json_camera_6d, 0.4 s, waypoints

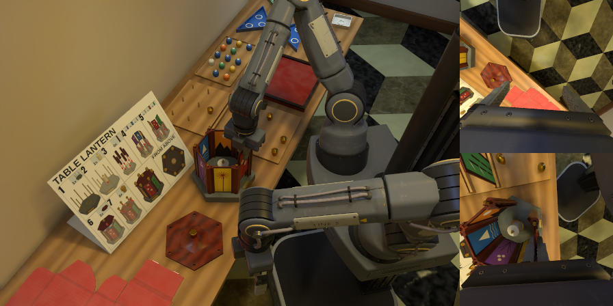R 42 5 1267, 0 61 79, 86 40 -31, 3. L 50 240 908, 0 61 79, 20 77 -60, 110. Base. Camera 1987, 0 -61 -79
{"right": {"position": [0.042, 0.005, 1.267], "rotation": [0.506, -0.682, 0.527, 0.862, 0.400, -0.310], "gripper": 0.003}, "left": {"position": [0.050, 0.240, 0.908], "rotation": [0.981, -0.157, 0.119, 0.196, 0.774, -0.602], "gripper": 0.110}, "base": [0.000, 0.000, 0.000]}

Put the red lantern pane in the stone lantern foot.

{"right": {"position": [0.042, 0.029, 1.298], "rotation": [0.506, -0.682, 0.528, 0.863, 0.401, -0.308], "gripper": 0.000}, "left": {"position": [0.050, 0.240, 0.908], "rotation": [0.981, -0.156, 0.119, 0.196, 0.774, -0.602], "gripper": 0.110}, "base": [0.000, 0.000, 0.001]}
